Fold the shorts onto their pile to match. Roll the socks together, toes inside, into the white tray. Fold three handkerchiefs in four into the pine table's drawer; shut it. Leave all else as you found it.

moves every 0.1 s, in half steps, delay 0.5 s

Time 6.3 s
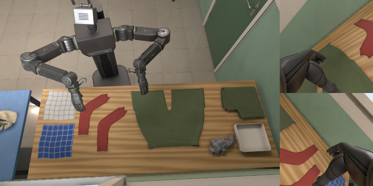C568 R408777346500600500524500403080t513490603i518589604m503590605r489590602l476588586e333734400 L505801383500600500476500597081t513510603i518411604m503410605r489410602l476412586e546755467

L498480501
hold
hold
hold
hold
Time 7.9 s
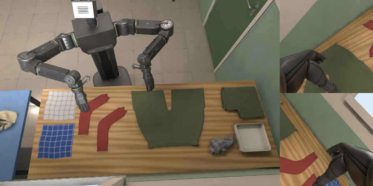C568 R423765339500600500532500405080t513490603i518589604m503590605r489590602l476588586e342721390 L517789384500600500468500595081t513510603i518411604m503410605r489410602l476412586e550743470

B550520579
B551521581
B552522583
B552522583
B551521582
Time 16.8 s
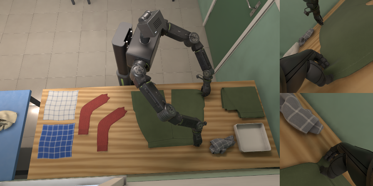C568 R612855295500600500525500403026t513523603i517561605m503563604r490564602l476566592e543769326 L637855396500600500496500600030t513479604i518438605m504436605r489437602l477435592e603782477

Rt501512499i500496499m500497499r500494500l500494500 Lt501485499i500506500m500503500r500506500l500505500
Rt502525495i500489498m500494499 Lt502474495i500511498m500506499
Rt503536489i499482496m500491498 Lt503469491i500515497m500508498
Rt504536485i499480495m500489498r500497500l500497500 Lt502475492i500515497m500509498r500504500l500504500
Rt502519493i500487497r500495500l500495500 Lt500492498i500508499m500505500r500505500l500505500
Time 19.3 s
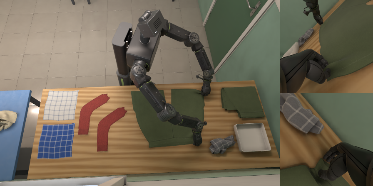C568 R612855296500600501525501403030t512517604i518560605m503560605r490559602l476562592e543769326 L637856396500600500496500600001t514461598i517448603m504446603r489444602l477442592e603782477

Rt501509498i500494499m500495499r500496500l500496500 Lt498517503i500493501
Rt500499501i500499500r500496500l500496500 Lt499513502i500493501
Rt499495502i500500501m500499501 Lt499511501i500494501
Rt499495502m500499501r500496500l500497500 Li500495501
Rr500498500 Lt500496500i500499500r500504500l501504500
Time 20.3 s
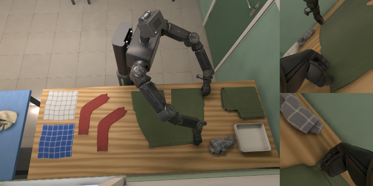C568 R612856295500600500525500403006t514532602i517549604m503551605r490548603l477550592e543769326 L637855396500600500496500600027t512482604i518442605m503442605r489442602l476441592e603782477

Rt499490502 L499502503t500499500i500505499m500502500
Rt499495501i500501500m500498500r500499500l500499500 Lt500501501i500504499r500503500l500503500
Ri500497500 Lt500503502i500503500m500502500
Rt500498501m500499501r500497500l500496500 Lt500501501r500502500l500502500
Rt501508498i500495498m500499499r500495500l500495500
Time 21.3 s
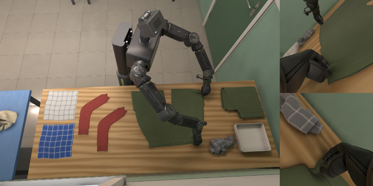C568 R612855296500600501525500403015t513526604i518554605m503555605r490553603l476555592e543769326 L637855396500600500496500600004t514465602i518449605m503448604r489451602l477450592e603782477

Rt504527482i500481492m501492497r500498500l500498500 Lt503474485i499517493m501509496l500501500
Rm500491497r500498499l500498500 Lt505471481i499520491m501510496r500501500
Rt503528481i497480491r500498499 Lt505470480i499521490m500511495
Rm500491496r500498500l500498500 Ll500501500
Ri500478490m500491496r500498500 Li499522490m500512495r500501500l500501500
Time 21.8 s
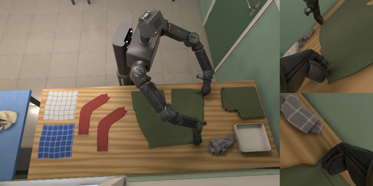C568 R612856296500600500525500403000t515538601i519550604m504550603r490549603l477551592e543769326 L637855396500600500496500600002t514464602i518449605m503449604r489453602l477451592e603782477

Rt503528481l500498500 Lt505471480r500502500l500502500
Ri496478490m501491496
Rr500499500
Lt505471480m502512495
Rr500499500 Li499523490
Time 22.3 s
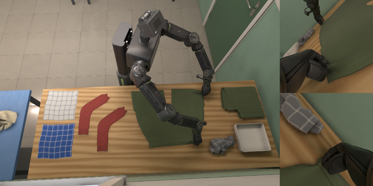C568 R612856296500600500525500403000t516539601i520551605m503549604r490547602l477548592e543769326 L637855396500600500496500600000t514461601i520450605m503449605r489453602l477452592e603782477

hold
R498500501 L499500503t505470479i499523489r500501500l500501500
R497490502499500498500m500491496 L495486503502500499500i497523489m501513494
R496480500 L492468502501500497500
R494466501500500496500i497477490 L491446501500500496500m500513494l500501500
R492458502501500494500t503529480l500499500 L488432503500500496500
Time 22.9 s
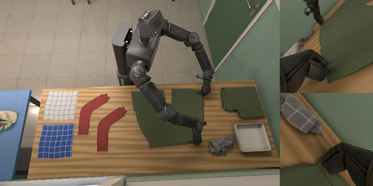C568 R612856296500600500525500403000t516539601i519551605m504548604r490545602l476547592e543769326 L637855396500600500496500600000t514461601i518450605m503450605r489455602l477454592e603782477

R489454502500500493500m500491496r500499500 L486424504500500493500e518442522
R489452502500500493500i497476489 L483422503i497523489e518438517
R484452501500500493500t503530479m501490495e474468481 L475420501501500494500r500501500
R481452500500500493500r500499500l500499500 L469420503500500496500
R477450500500500493500i498474488r500499500 L463418501501500494500t505469479
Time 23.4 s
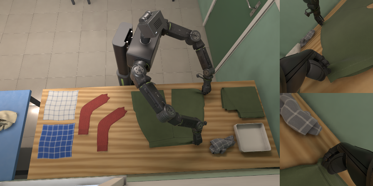C568 R612853295502600500525500403000t516539601i519551605m504548604r490545602l476547592e542767325 L636850396502600500496500600000t515461601i519450605m504450605r489456602l477455592e604778479

R472452501500500493500 L459420502500500496500
R471454502500500493500m500493497r500499500 L453424501501500494500m502513494
R469456500500500493500 L451428500500500496500t505469478i498525488l500501500
R468458501500500493500l501499500 L447430502501500494500
R465460500500500493500 L443434502500500496500m500514493
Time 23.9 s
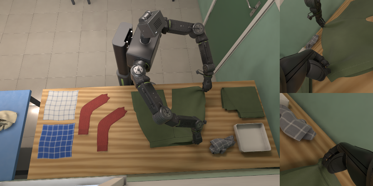C568 R609843295507600500525498403000t516541601i519552606m504544603r490544602l476546592e535760320 L632834396506600500496500600000t514461601i518450605m502450605r489457602l477455592e608765485

R463462501501500494500t503529480 L437436501500500493500
R460464499501500494500 L434440500e496452500
R458466500500500493500i499473487r500499500 L432444500500502496500
R456468501500500493500 L430448501500502496500
R455470500500500493500m501493496l500499500 L427450500500500496500
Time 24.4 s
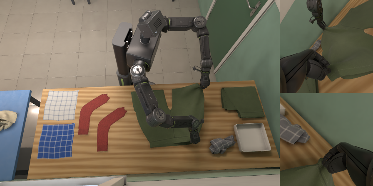C568 R603834295513599500525497403000t515542600i517552606m503543603r490543602l477545592e525755315 L623818395511599501496500600000t514460602i518449606m504450606r489457602l477456592e609752488

R453472501501500494500t503528479 L426452501501500494500
R452472499500500493500 L423456501501500494500
R451476500 L420460500501500494500e493466481
R451478500500500493500 L418464501500500496500e492468479
R452480502 L418470501500500496500e491470475
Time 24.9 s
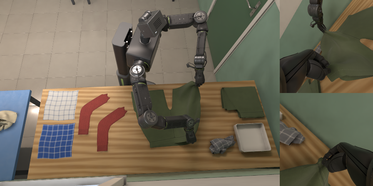C568 R594826294518598501524496403000t516543601i518552606m504543603r490542602l477544592e511753312 L607805395515599500496500600000t514460602i518449606m503450606r489457602l477456592e607741490

R449484501500500493500 L418476501500500496500
R449486501500500493500 L416480500501500494500
R446490500500500493500 L413484500501500494500
R446490500500500493500 L413486500501502494500
R448492499 L413486500500502496500
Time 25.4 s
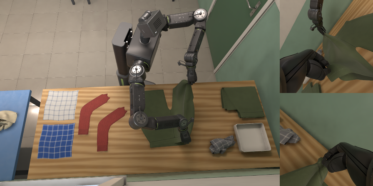C568 R585822294522597501524495403000t516543601i519552606m504543603r490542602l477543592e499753311 L593797394519598501496500600000t514460602i518449606m503450606r489457602l477456592e606735487

R451492500501500494500 L420488500500500496500
R458494500500500496500 L431490503e481478450
R466494502 L445492503501500497500e484482458
R478496502 L466494502
hold
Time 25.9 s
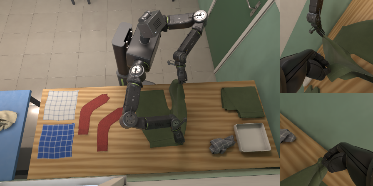C568 R573819293528596501524494403000t516543601i519552606m504543603r490542602l477543592e482757313 L573793393524597501496500600000t514460602i518449606m503450606r489457602l477456592e604730476

hold
hold
hold
hold
R498496504
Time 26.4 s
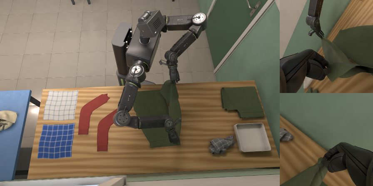C568 R567818293530595501524494403000t516543601i519552606m504543603r490542602l477543592e475758315 L563792393526597502496499600000t514460602i518449606m503450606r489457602l477456592e601727469

hold
R498496504
hold
hold
hold
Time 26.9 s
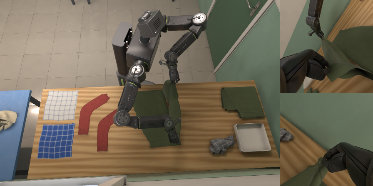C568 R567818293529596501524494403000t516542601i519552606m504543603r490542602l477543592e475758315 L563792393526597502496499600000t514460602i518449606m503450606r489457602l477456592e601727469

hold
hold
hold
hold
hold
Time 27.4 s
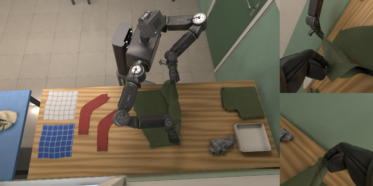C568 R567818293529596501524494403000t516542601i519552606m504543603r490542602l477543592e475758315 L563792393526597502496499600000t514460602i518449606m503450606r489457602l477456592e601727469

hold
hold
R499496503
R504496502 L499498503 B499500499
R508496502 L504498502 B498500498
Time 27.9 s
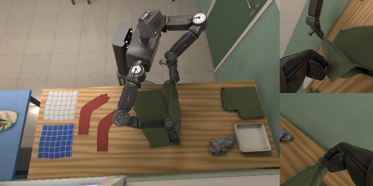C568 R567818293529596501524494403000t516542601i519552606m504543603r490542602l477543592e475758315 L563792393526597502496499600000t514460602i518449606m503450606r489457602l477456592e601727469

R514498503 L508498502 B496500497
R518498503499498498500 L514500503499498498500 B495501496
R525498503 L517500504 B493501495
R530496503499496498500 L521498504500496500500 B492501494
R537496503 L524498501500496500500 B491500493
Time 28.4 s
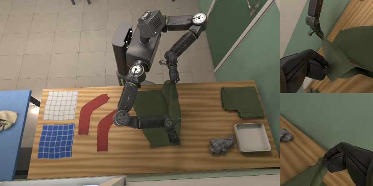C568 R567818293529596501524494403000t516542601i519552606m504543603r490542602l477543592e475758315 L563792393526597502496499600000t514460602i518449606m503450606r489457602l477456592e601727469

R540498501500496500500 L529498501500496500500 B490500492
R548498501500496500500 L532498502500496500500 B489501491
R553498502500494500500 L534498502500494500500 B487501490
R557496505500494500500 L538498505498494501500 B486501489
R559496504500494500500e562486490 L540498504498494501500 B486501488
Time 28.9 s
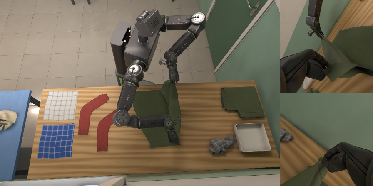C568 R566818293530595501523493403000t516542601i519552606m504543603r490542602l477543592e474757315 L563792393526597501497500600000t514460602i518449606m503450606r489457602l477456592e599728470

R562496502499494498500e569482490 L543498502499494498500e505504516 B485501487
R568498500499494498500 L548500501499494498500e504500521 B484501487
R568498500499494498500 L548500501500494500500 B484502487
R569496502500494500500e576488498 L548498501500494500500 B484502487
R573496504500494500500 L549496503500494500500 B483501487
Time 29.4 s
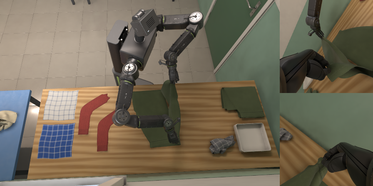C568 R565818293530595501523494403000t516542601i519552606m504543603r490542602l477543592e474755316 L562792393525597501497500600000t514460602i518449606m503450606r489457602l477456592e595729474

R575496503500494500500 L550498502499492498500 B483501486
R574496501499494498500 L549498500 B483501486
R574496501499494498500 L550498502500492500500 B483502486
R572496503499494498500 L550498502500494500500 B483502487
R570496504497494499500 L549498503500492500500 B483501487
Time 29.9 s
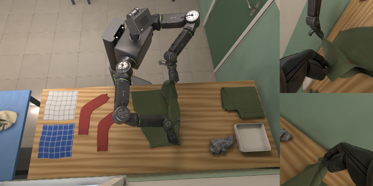C568 R565818293530595501523494403000t516542601i519552606m504543603r490542602l477543592e475752319 L562792393526597501497500600000t514460602i518449606m503450606r489457602l477456592e591729476

R570498504497494499500 L549498503 B483501487
R567498501500494500500 L545498500500494500500 B484501487
R565496502500494500500 L543498502499494498500 B485501488
R562496502500494500500e564502517 L543498502499494498500 B486501489
R558498502499494498500e562504516 L540498501499494498500 B487501489
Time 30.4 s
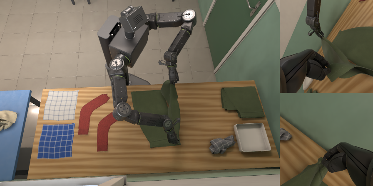C568 R565818293530595501523494403000t516542601i519552606m504543603r490542602l477543592e476751324 L562792392526597501497500600000t514460602i518449606m503450606r489457602l477456592e586730480

R553496502e557506516 L539498502500494500500 B488501490
R549496503499496498500e553508517 L534498502 B489501491
R543496502497496499500 L530498503500496500500 B490501492
R539498502 L525498503e501502506 B491501493
R534498502500496500500 L523498502498496501500e500498504 B492501494
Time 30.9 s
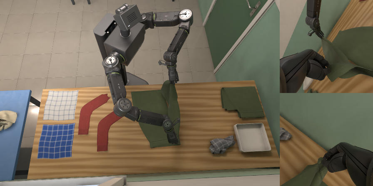C568 R565818292530595502523495403000t516542601i519552606m504543603r490542602l477543592e477752332 L562792392526597501497500600000t514460602i518449606m503450606r489457602l477456592e580732482

R528498504 L518498503 B494500495
R521496504 L514498503 B496500496
R515498502 L510498501 B497500497
R508498502497500499500
L504498502499498498500
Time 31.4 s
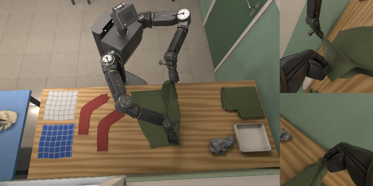C568 R565818292530595501523494403000t516542601i519552606m504543603r490542602l477543592e478753337 L562792392526597501497499600000t514460602i518449606m503450606r489457602l477456592e577733484

hold
R499498503
L498498504500500500500
hold
hold
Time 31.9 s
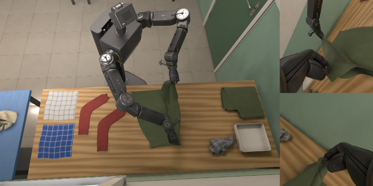C568 R566818292530595501523494403000t516542601i519552606m504543603r490542602l477543592e479754339 L563792392525597501497500600000t514460602i518449606m503450606r489457602l477456592e576732484

hold
hold
hold
L497500502
R488498503499500498500 L483504503500504500500
R477500505501500497500 L467510504502506499500
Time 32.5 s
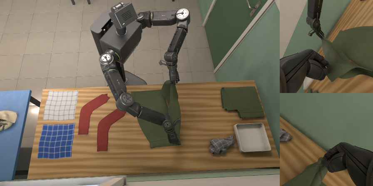C568 R566818292530595501523493403000t516542601i519552606m504543603r490542602l477543592e479754339 L563792392526597501497500600000t514460602i518449606m503450606r489457602l477456592e576732484

R465502505500500496500 L448516504503510501500
R457502506501498494500 L437520504504512500500
R451504504501498494500 L428524505503514501500
R450504503501498494500 L425526504504516500500
R451506504500498493500 L425528504504516500500
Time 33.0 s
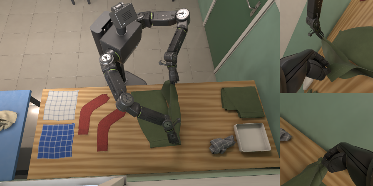C568 R566818292530595500523493403000t516542601i519552606m504543603r490542602l477543592e479754339 L562792392526597501498500600000t514460602i518449606m503450606r489457602l477456592e576732484

R453506503 L427530503504514500500e488508458
R453508503501500494500 L427534503503514501500e488512458
R454508502501500494500 L428536502504514502500e487514456
R457512503501500494500 L430540501504514502500
R459514502500500493500 L430542501503514501500
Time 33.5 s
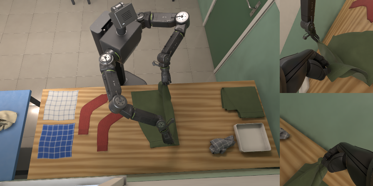C568 R556820292535594501523493403000t516542601i519552606m504543603r490542602l477543592e467753335 L547798392526596501508497600000t514460602i518449606m503451606r489457602l477456592e575734477

R459516502 L431546503503514501500
R458518500499500494500 L433548502503514501500
R459520502500500496500 L433550502503514501500
R459522502501500494500 L434552500503514501500
R461522501501500494500 L437554501504514500500
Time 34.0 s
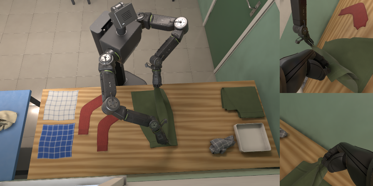C568 R546822292539592502523492403000t516542601i519552606m504543603r490542602l477543592e457754333 L532806391526597501518494598000t514460602i518449606m503451606r489457602l477456592e572738468

R461526501500500493500 L438554503504514500500
R462528500500500493500 L440556502503514501500e470538455
R462530500500500493500e481514500 L440558502503514501500e475556464
R463532501500500493500e478516502 L444560501503514501500e480580475
R466534502500500493500 L445560503503514501500e481602484
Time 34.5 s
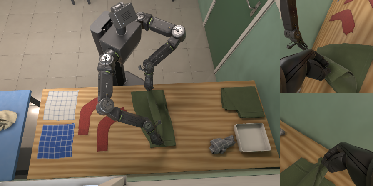C568 R539826292542591502523491403000t516542601i519552606m504543603r490542602l477543592e450756333 L519816391526597501527492596000t514460602i518449606m503451606r489457602l477456592e569744460

R468538501500500493500 L447558502503512501500e479612492
R469542503500500493500 L450558503503510501500e477614500
R473544502500500493500e477548509 L454554502e472608503
R479544504500498493500e468574517 L459550502e469598507
R478544502500500493500e459592525 L462546503e469590510
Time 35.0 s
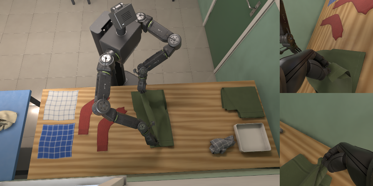C568 R531833291547588502522490403000t516542601i519552606m504543603r490542602l477543592e443759333 L507828390526596501537489592000t514460602i518449606m503451606r489457602l477456592e564755451

R476540499499500494500e461594531 L466542502e468582513
R476532496499502494500e468578529 L473534502e472564512
R483518496e482550520 Le482538509
hold
hold
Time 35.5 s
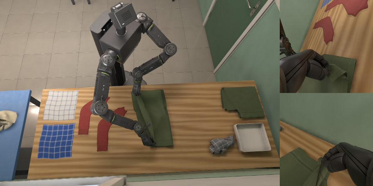C568 R526843292552586503523490403000t516542601i519552606m504543603r490542602l477543592e436771336 L496841390526597502542487590000t514460602i518449606m503451606r489457602l477456592e557781451

R499498503
R499498503
hold
hold
hold
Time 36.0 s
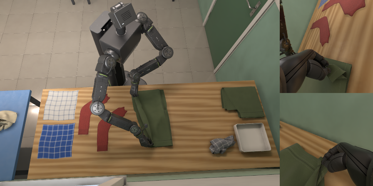C568 R523848291554584503522489403000t516542601i519552606m504543603r490542602l477543592e432781340 L493846390526597501542487590000t514460602i518449606m503451606r489457602l477456592e553789452

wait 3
R504490502 L509486504e506508510
R509484504498500501500 L519474505498498501500e510512520
R515476505499500503500 L531462504
R518472506 L538454505498496501500e527474514
R521468504499500503500 L544446503499496498500e534458510
R522466501499500503500 L547442504499494498500e538454512
R523464502500500504500 L550438505499494498500
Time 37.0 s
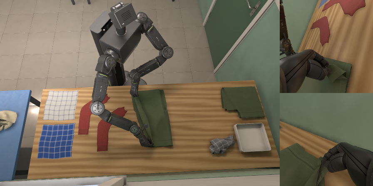C568 R523848291554584502521489403000t516542601i519552606m504543603r490542602l477543592e432781340 L493845390526597501542488590000t514460602i518449606m503451606r489457602l477456592e554790452

R525462503500500504500 L554436504498494501500
R526460505499500506500 L557432505498494501500e539444521
R529460505499500506500 L557432505498494501500e539436521
R529462505499500506500 L557434505499494498500e537420517
R531464504500500504500 L557436505499494498500e535422523
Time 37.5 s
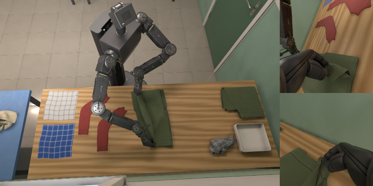C568 R527842291552585502522489403000t516542601i519552606m504543603r490542602l477543592e434779339 L501836390526597501539489591000t514460602i518449606m503451606r489457602l477456592e560785456

R533464503500500504500 L557436505499494498500e530432526
R535462504499500506500 L557438505498492501500e526448531
R538462505499500506500 L557436505498492501500
R543462504500500507500 L559436504497492499500
R545460505500500507500 L559436504497492499500
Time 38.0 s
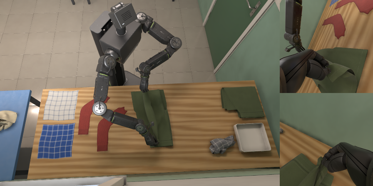C568 R533835291549587502522490403000t516542601i519552606m504543603r490542602l477543592e437777337 L513822391526597501535490593000t514460602i518449606m503451606r489457602l477456592e568774461

R550460505498500508500 L561436504497490499500
R551462506498500508500 L561440504497490499500
R553466505498500508500 L563444506497490499500
R551472506498500508500 L564452505497490499500
R551476506500500507500 L565460507497490499500
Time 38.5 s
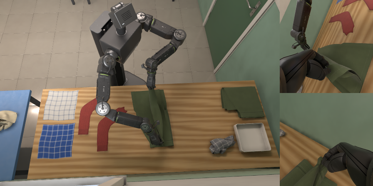C568 R540828292545589502522491403000t516542601i519552606m504543603r490542602l477543592e444777336 L525809391526597501530491595000t514460602i518449606m503451606r489457602l477456592e574762468

R553480505500500507500 L569466505497490499500
R554482507 L573472504497490499500
R554484507498500504500 L576476505497490499500
R551486506498500504500 L574478506497490499500
R544490506 L565482507497490499500
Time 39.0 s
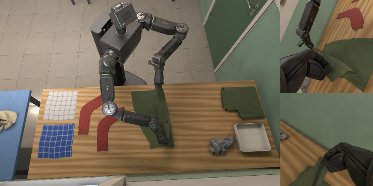C568 R551821292539592502523492403000t516542601i519552606m504543603r490542602l477543592e455776336 L539797392526597501523493597000t514460602i518449606m503451606r489457602l477456592e577755475

R536490506499500503500 L553486505
R522494505 L533490503499496498500e502490511
hold
hold
hold
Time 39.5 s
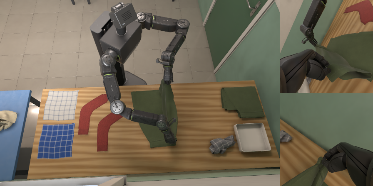C568 R562818293535594502524493403000t516542601i519552606m504543603r490542602l477543592e468775338 L554791392526597501516495599000t514460602i518449606m503451606r489457602l477456592e579753483

hold
hold
hold
hold
hold
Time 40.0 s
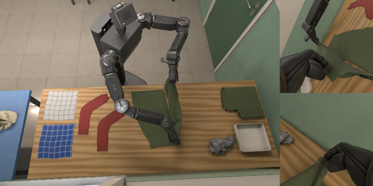C568 R567817293534594502524493403000t516542601i519552606m504543603r490542602l477543592e474774340 L561789393526597501513495599000t514460602i518449606m503451606r489457602l477456592e579752485

hold
hold
hold
hold
hold
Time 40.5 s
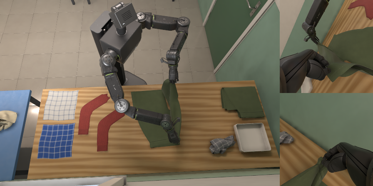C568 R567817293534594502524493403000t516542601i519552606m504543603r490542602l477543592e474774340 L562789393526596501513495599000t514460602i518449606m503451606r489457602l477456592e579752485

hold
hold
hold
hold
hold
